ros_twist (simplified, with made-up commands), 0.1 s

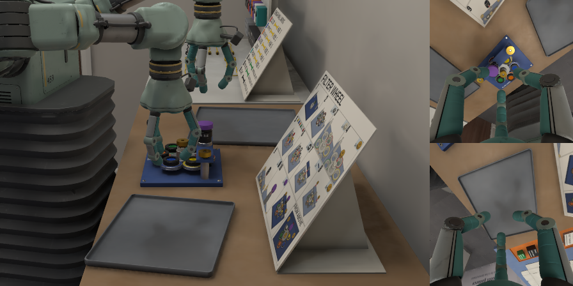R 457 -301 158, 0 0 -100, 69 -73 0, 46, tips 0 -31 146, 27 16 147, -27 15 146. L 480 -28 229, 0 1 -100, -7 -100 -1, 50, tips 0 32 146, 29 -16 147, -29 -17 147. Base. Camera 753 -1381 573, -17 93 -33, 98 19 1

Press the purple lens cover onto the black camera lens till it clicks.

finished: true
